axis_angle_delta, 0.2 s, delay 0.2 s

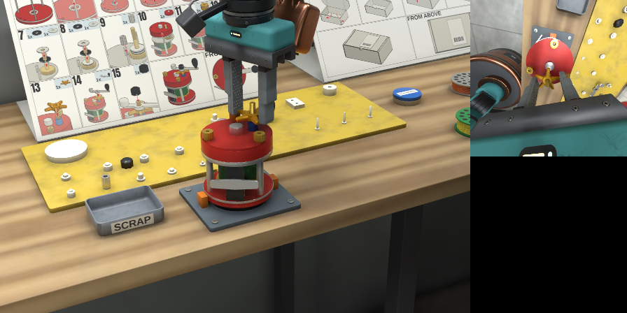R 579 279 131, 0 0 -100, 100 9 0, 41. Base. Camera -62 898 515, 66 -60 -45, -69 -73 -3

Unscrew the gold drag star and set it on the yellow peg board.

position: -0.2 0.2 0.0; rotation: 0.00 0.00 1.00 63.3; gripper: 3.6
base: 0.0 0.0 0.0
